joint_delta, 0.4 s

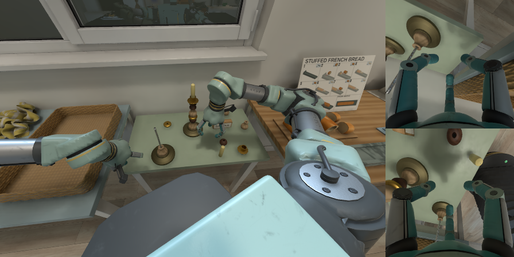R joints 66 63 -62 126 -139 120 55, 405 -301 859, 8 3 -100, -80 60 -4, 64, tips 0 -40 147, 34 20 147, -35 20 147. L joints 102 28 -114 129 -143 76 -151, 455 56 852, 40 -19 -90, -41 84 -36, 50, tips 0 33 147, 29 -17 147, -29 -16 147. Torso joints 284. Base. Head -29 48. Camera 95 -39 1318, 59 -32 -74, -48 -88 0

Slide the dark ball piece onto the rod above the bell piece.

R343637544483534323565501t500499500i500500500m499500500 L499500500499500499499501t500501500i501499500m500500500 B500500500 E501500
